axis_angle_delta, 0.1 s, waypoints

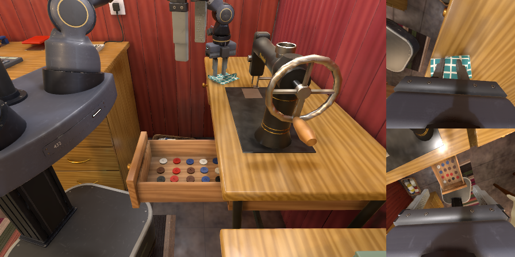R 443 48 1017, 0 0 -100, 0 -100 0, 110. L 423 532 775, 1 1 -100, 81 58 1, 28. Camera 559 -362 1130, -22 78 -58, 96 27 0

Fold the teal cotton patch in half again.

right position: 0.0 0.0 0.0; rotation: 0.58 -0.81 -0.08 0.1
left position: -2.0 -0.4 -0.4; rotation: -0.02 0.03 -1.00 19.4; gripper: 2.7
